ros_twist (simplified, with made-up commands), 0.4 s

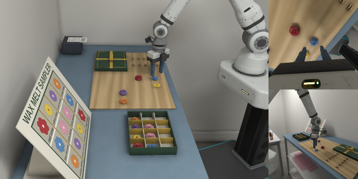R 467 -197 57, 0 0 -100, -96 -29 0, 48. Base. Camera 1108 925 721, -36 -78 -51, -92 40 4

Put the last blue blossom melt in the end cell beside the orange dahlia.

twist: {linear: {x: -0.005, y: -0.017, z: -0.001}, angular: {x: 0.00, y: 0.00, z: 0.29}}
gripper: {position: 0.048}
cmd_vel: {linear: {x: 0.000, y: 0.000}, angular: {z: 0.000}}
